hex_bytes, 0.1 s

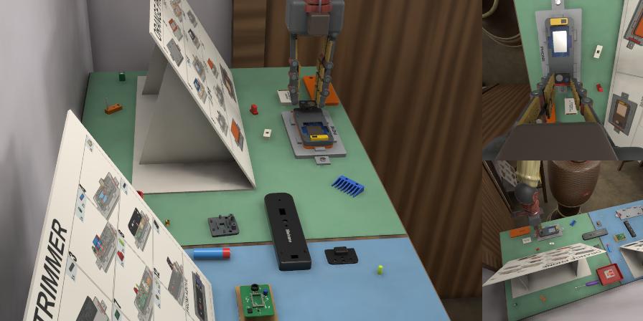R 132 560 1124, 0 100 -1, -99 0 -10, 31. Base. Camera 1418, 1 53 85, 100 -2 0

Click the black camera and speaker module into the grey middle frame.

803806802800800800D63800800800
